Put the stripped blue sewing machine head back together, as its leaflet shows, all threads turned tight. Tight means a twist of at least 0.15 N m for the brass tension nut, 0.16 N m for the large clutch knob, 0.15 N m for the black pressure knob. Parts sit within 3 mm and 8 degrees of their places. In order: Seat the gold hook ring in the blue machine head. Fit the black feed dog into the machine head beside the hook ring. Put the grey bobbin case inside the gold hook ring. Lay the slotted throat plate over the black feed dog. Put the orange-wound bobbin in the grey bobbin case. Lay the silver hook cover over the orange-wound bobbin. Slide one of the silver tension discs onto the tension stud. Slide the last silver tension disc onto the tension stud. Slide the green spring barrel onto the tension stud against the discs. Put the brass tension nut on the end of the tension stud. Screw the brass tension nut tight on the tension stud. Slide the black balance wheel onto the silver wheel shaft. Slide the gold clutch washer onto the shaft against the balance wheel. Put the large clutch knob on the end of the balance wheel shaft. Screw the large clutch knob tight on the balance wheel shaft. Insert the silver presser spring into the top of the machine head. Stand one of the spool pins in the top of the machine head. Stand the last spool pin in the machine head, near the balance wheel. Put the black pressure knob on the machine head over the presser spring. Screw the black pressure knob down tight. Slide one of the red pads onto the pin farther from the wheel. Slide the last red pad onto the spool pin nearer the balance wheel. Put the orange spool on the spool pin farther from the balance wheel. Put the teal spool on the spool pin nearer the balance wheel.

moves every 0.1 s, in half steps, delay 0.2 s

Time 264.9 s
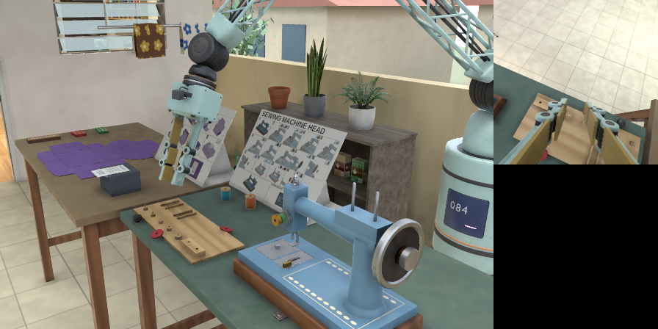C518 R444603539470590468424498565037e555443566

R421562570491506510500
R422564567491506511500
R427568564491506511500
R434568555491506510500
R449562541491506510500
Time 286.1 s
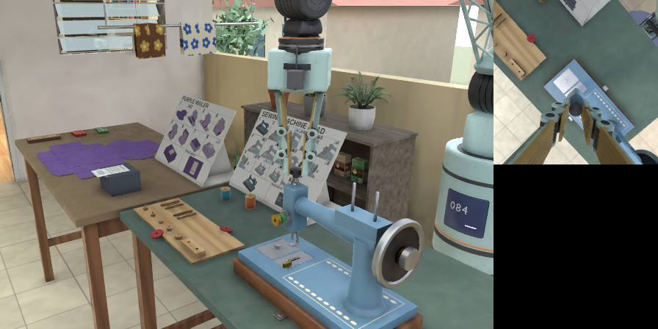C518 R522577484500600500594501466026e600415527

R497500499500584500500
R496500499498582501500
R496500499499584503500
R496500499500584500500
R496500499500584500500
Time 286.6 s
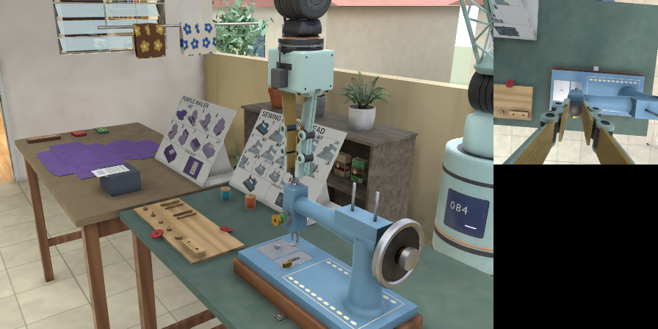C518 R522577484500600500545500411026e600415527

R496500499499582503500
R496500501499582503500
R496500501501582502500
R496500501500584500500
R496500501501584502500
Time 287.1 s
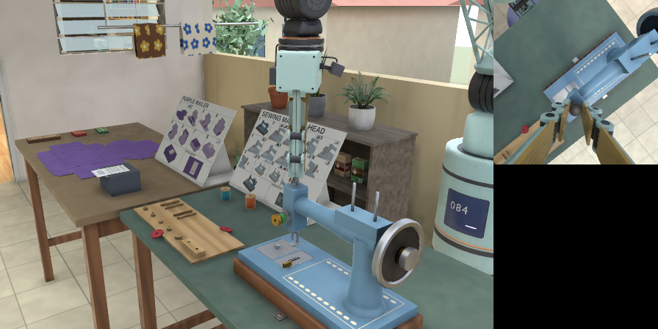C518 R522577484500600500470500405026e600415527

R496500501501584502500
R496500501501584502500
R496500501500582500500
R497500503498582501500
R497500503500584500500
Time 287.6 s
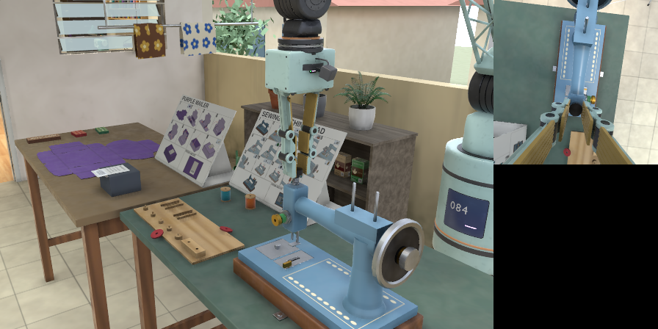C518 R522577484500600500412500452026e600415527

R499500503501584502500
R498500501503584501500
R499500503501582502500
R499500503500580500500
R499500503500566500500
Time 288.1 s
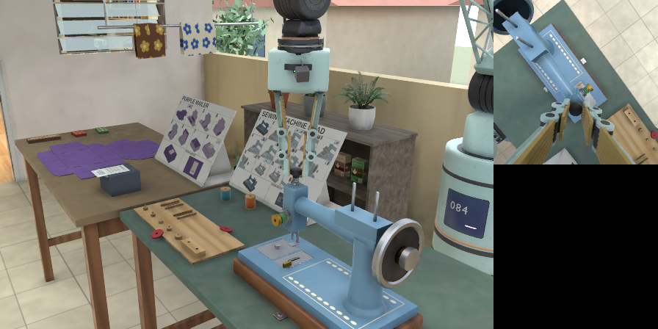C518 R522577484500600500403500526026e600415527

R499500503500548500500
R499500503500524500500
R498500501500508500500
hold
hold
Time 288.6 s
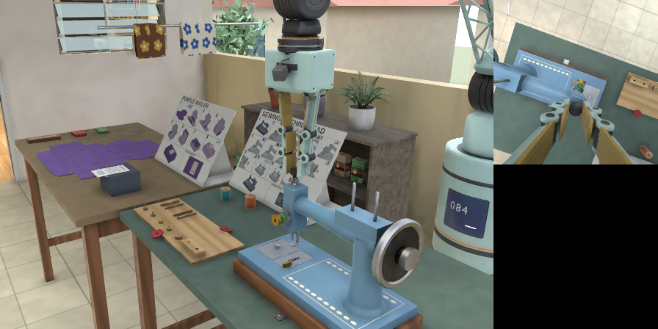C518 R522577484500600500428500570026e600415527

R499500503500500500510
hold
hold
R500500500
R499500498500490500500
R500500500500472500500
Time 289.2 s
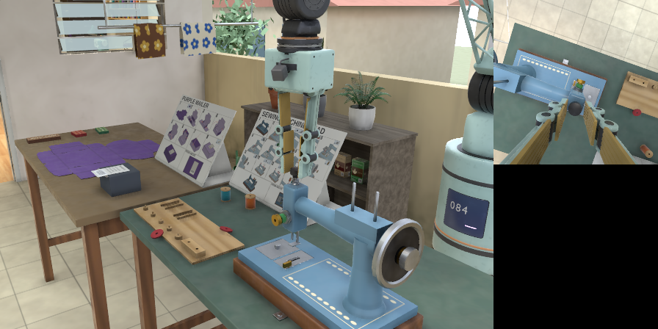C518 R522577484500600500429500570036e600415527

R500500500500452500500
R500500500500434500500
R500500500500422500500
R500500500500418500500
R500500500500418500500
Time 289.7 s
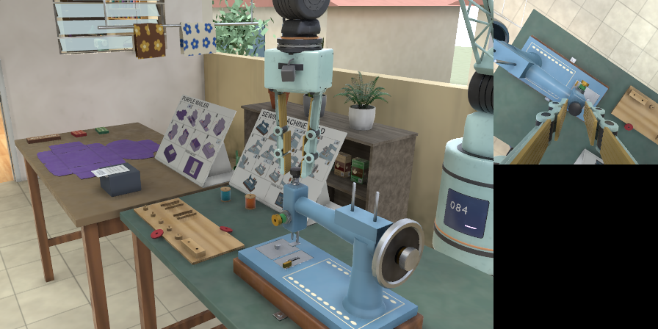C518 R522577484500600500413500550036e600415527

R500500500500418500500
R500500500500418500500
R500500500500418500500
R500500500500418500500
R500500500500418500500
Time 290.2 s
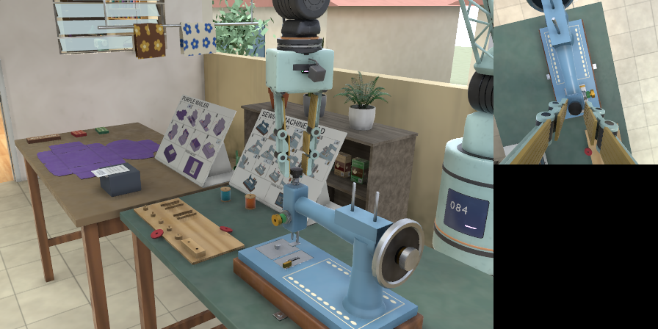C518 R522577484500600500405500469036e600415527

R500500500500418500500
R500500500501418502500
R500500500501418502500
R502500499500418500500
R500500500502418499500
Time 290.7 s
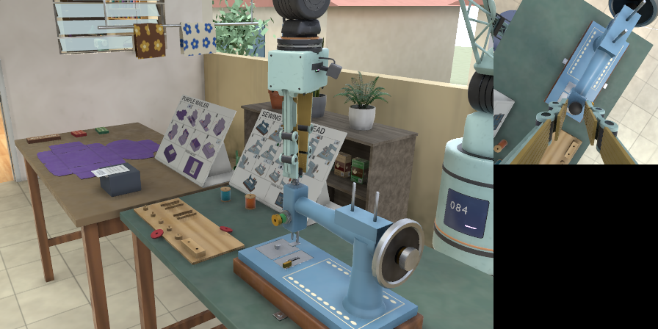C518 R522577484500600500446500416036e600415527

R500500500502418499500
R500500500500418500500
R500500500500418500500
R500500500500420500500
R500500500500418500500
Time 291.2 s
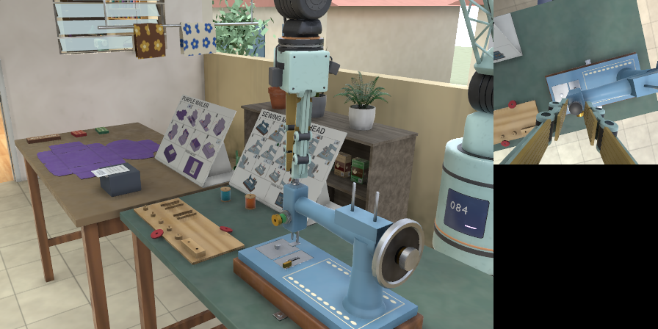C518 R522577484499600500520500402036e600415527

R501500502500418500500
R500500500500418500500
R500500500500418500500
R500500500502418499500
R500500500502418499500
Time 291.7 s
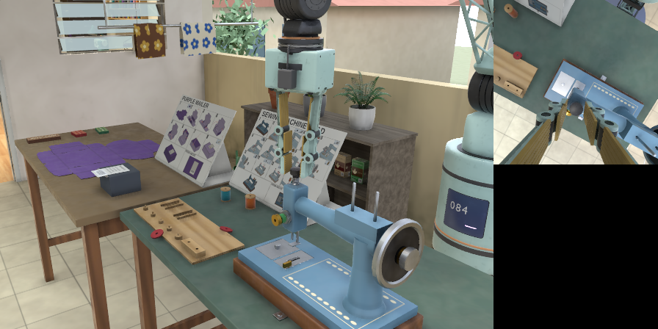C518 R522577484499600500586500450036e600415527

R499500498500418500500
R500500500500418500500
R500500500500420500500
R500500500500420500500
R500500500500422500500
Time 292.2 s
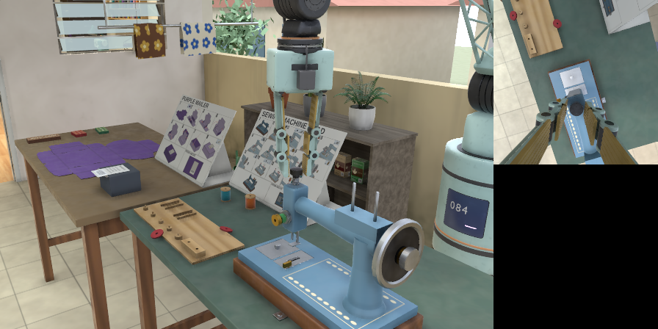C518 R522577484500600500597500524036e600415527

R500500500500438500500
R500500500500456500500
R500500500500478500500
hold
hold
